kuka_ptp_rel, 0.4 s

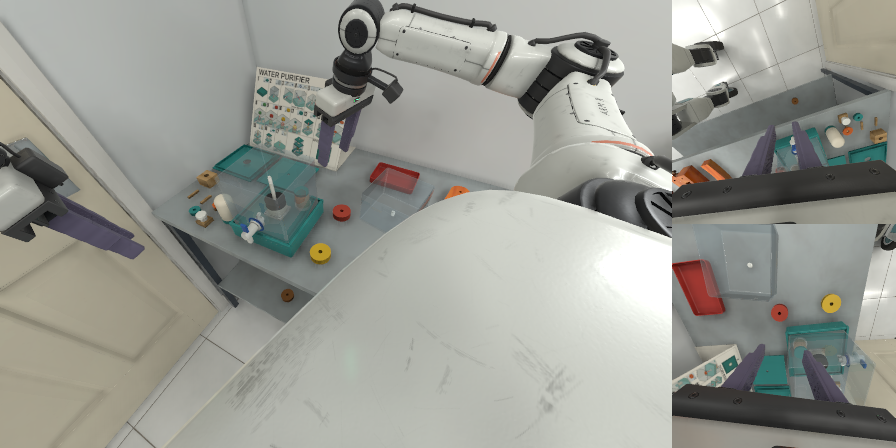R joints 105 79 -95 103 88 -86 23, 468 -446 242, 25 -3 -97, -1 100 -3, 68. L joints 83 10 -63 72 83 -99 -29, 526 -13 260, 0 -26 -97, 100 3 -1, 30. Torso joints 383. Base. Head -49 49. Camera 122 -59 569, 44 -50 -75, -75 -66 0

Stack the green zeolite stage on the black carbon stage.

R: PTP_REL {A1 -1.14, A2 15.82, A3 1.84, A4 5.72, A5 -3.32, A6 -0.29, A7 -0.84}
